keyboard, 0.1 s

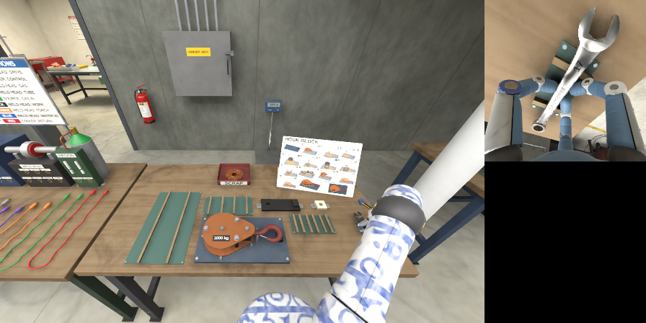R 587 748 460, -1 100 1, 100 1 -2, 19, tips 0 -21 133, 12 9 131, -14 9 131. Base. Camera 744, 0 60 80, 100 0 0

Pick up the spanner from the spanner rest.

> x15 index 1 0 1
